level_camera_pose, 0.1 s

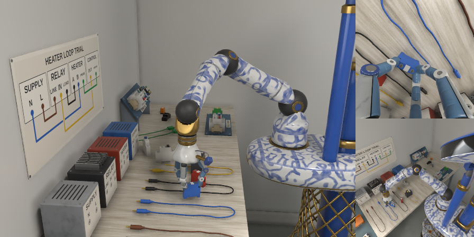R 26 580 1028, -1 100 0, -97 -1 -25, 25, tips 0 -43 148, 6 7 145, -5 7 143. Base. Camera 647, 0 32 95, 100 1 0
R506645507499600500403499475025t500500500i500500500m500500500 B500500500

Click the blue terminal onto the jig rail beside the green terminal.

R508634513499600500403499475009t500522495i489489492m517486485
